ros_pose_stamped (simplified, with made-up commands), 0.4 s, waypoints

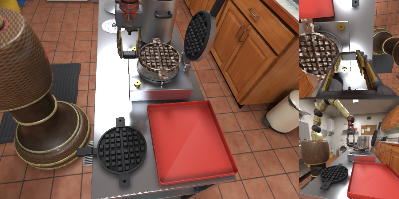R 546 -273 972, -1 1 -100, -95 30 1, 52. Camera 361 -826 1445, 29 51 -81, 92 -39 8
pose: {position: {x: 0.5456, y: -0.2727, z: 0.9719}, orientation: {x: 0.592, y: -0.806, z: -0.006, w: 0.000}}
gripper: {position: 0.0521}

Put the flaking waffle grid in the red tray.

pose: {position: {x: 0.5077, y: -0.4109, z: 0.9788}, orientation: {x: 0.597, y: -0.802, z: 0.006, w: -0.008}}
gripper: {position: 0.0364}
